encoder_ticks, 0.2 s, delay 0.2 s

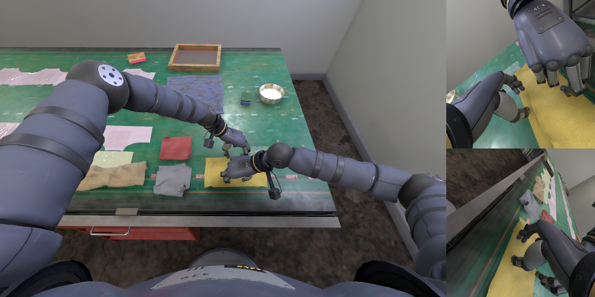R joints 47 42 -79 110 63 -45 -30, 413 -48 885, 17 2 -98, 0 100 2, 40, tips 15 20 125, 23 74 125, 6 74 126, -10 41 66, -21 39 59. L joints 91 2 -142 67 0 31 90, 516 -48 885, -9 -2 -100, 3 100 -2, 40, tips 15 -20 124, 24 -75 125, 6 -74 125, -10 -40 66, -21 -39 60. Torso joints 799. Base. Head 0 55. Camera 122 0 1500, 57 0 -82, 0 -100 0
2583,2529,1145,3303,2766,1541,1705,40,15,20,125,23,74,125,6,74,126,-10,41,66,-21,39,59,3087,2071,431,2810,2053,2395,3075,40,15,-20,124,24,-75,125,6,-74,125,-10,-40,66,-21,-39,60,799,0,0,2048,2048,2674

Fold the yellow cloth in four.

2565,2519,1142,3282,2757,1549,1687,40,15,19,124,23,75,125,6,74,125,-10,41,65,-21,40,59,3044,2083,464,2780,1984,2399,3102,40,15,-19,124,24,-75,125,6,-74,125,-10,-41,65,-21,-39,60,800,0,0,2048,2048,2674
